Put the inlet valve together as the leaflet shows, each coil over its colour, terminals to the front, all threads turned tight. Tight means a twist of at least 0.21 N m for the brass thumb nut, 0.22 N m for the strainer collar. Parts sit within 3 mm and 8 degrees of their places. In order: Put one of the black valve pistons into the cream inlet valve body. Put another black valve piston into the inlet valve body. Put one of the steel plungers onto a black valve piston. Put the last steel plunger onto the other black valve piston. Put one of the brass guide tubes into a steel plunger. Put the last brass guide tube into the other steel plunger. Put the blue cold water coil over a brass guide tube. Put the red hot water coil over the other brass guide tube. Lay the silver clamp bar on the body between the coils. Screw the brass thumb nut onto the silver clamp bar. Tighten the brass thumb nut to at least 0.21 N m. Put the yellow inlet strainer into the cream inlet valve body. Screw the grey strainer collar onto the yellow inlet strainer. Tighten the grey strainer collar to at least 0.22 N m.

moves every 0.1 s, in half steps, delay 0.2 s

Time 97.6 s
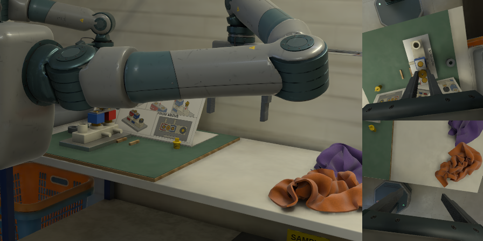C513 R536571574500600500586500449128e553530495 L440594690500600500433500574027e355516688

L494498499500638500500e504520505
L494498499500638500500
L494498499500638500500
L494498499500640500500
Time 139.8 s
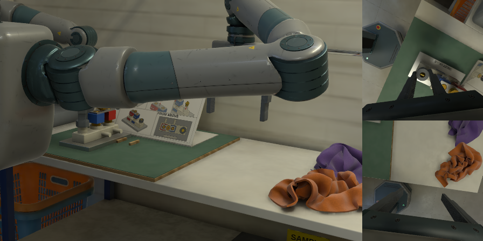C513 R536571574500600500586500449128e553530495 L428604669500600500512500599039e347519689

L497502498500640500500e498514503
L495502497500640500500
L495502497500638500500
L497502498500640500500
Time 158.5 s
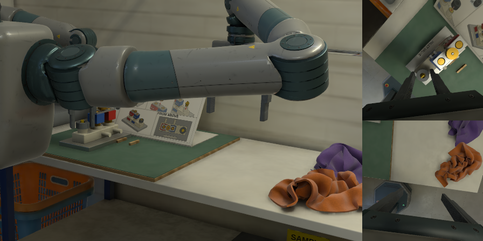C513 R536571574500600500586500449128e553530495 L427605669500600500581500558050e346523690

L498498499500360500500e502482497
L497498498500360500500
L498498499501358498500
L498500499501360498460e504488497
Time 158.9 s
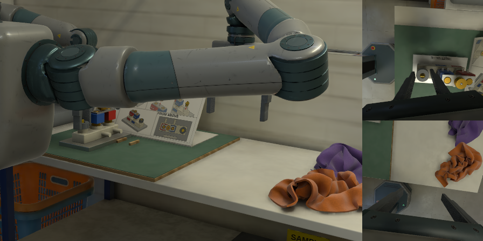C513 R536571574500600500586500449128e553530495 L427605669500600500510500599050e347521689

L497500501500392500460
L498498499500438500460
L498498499500478500490
L497498501500496500490
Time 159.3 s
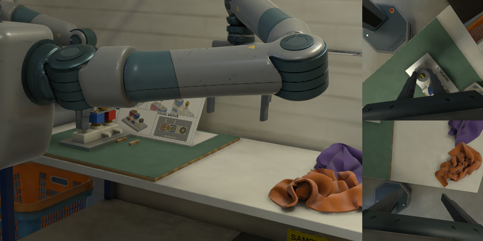C513 R536571574500600500586500449128e553530495 L427606669500600500446500584039e347519689

L497498501500500500490
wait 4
L498498499500548500500
L498500499500596500500e501510503
L498500499500630500500
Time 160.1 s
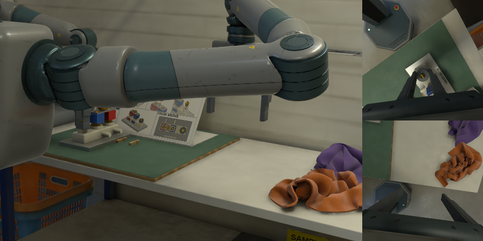C513 R536571574500600500586500449128e553530495 L427606669500600500449500586039e347519689

L498500499500638500500
L498500499500640500500e498516503
L498500499500642500500
L498500499500642500500
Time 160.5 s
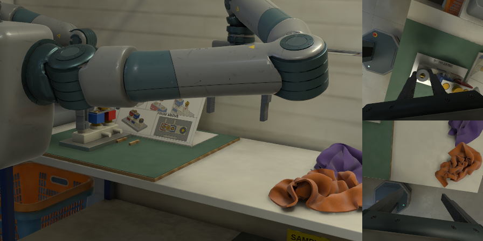C513 R536571574500600500586500449128e553530495 L427606669500600500537500593039e346522689

L498500499500642500500e498514503
L498500499500642500500
L497500498500642500500
L497500498500642500500e501516503
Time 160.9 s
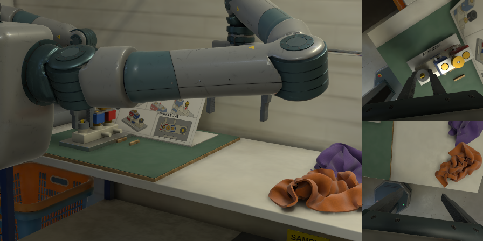C513 R536571574500600500586500449128e553530495 L427606669500600500590500543039e346524690

L497500498500642500500
L497500498500644500500e499510502
L497498501500486500500
hold
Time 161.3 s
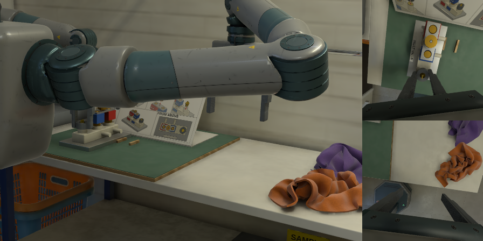C513 R536571574500600500586500449128e553530495 L427606669500600500589500454039e346526690

L498498499
hold
hold
L497496501501526498500
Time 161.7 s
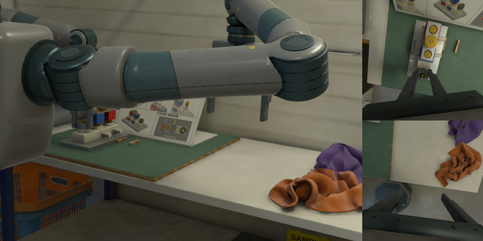C513 R536571574500600500586500449128e553530495 L427606669500600500599500486038e346526690

L497496501501556498500
L497494501501580498500
L497494501501588498500e500502500
L498494499500592500500
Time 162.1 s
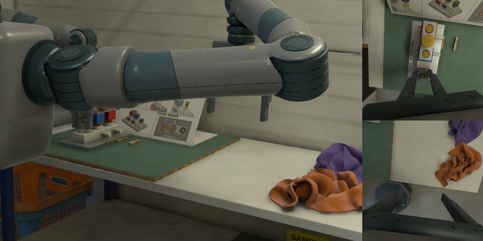C513 R536571574500600500586500449128e553530495 L427606669500600500593500464039e346527690

L497496498502588501490
L497496498500562500490
L497496498500534500490
L498498499500512500500
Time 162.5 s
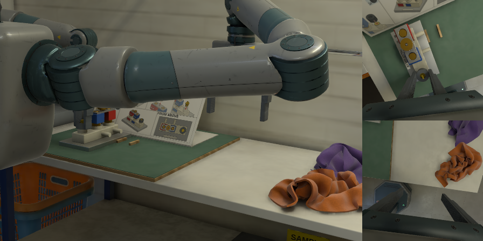C513 R536571574500600500586500449128e553530495 L427605669500600500564500423039e345527690

hold
hold
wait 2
L497498501500504500514
hold
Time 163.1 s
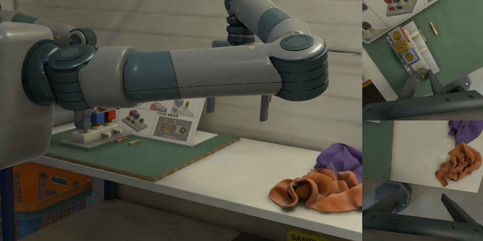C513 R536571574500600500586500449128e553530495 L427605669500600500562500422038e346527690

hold
L498498499
hold
hold
L497484498
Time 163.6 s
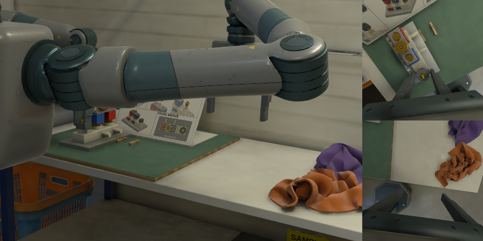C513 R536571574500600500586500449128e553530495 L427605669500600500561500421052e346527690

L497468498
L491442495
L483420486
L464402471e468440487
L443396454
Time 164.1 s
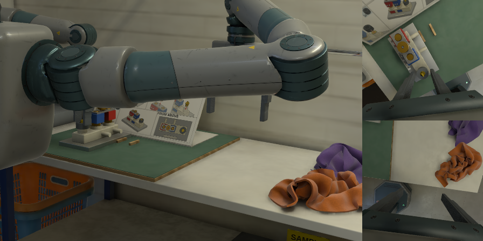C513 R536571574500600500586500449128e553530495 L427599668500600500561500421052e344523690

L427406438
L416420430500500500500
L420444435
L428464444e451474484
